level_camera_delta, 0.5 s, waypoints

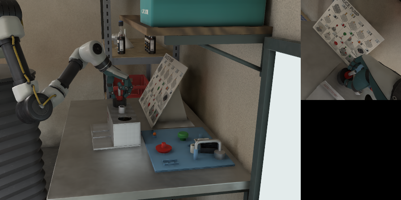R -129 366 1285, 3 100 2, 91 -3 41, 33, tips 15 23 125, 23 71 126, 6 71 125, -10 41 65, -21 39 59. Base. Camera 517, 0 29 96, 100 0 0

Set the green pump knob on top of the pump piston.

R536482481500503500524t500488500i500512500m500512500r500500501l500500500
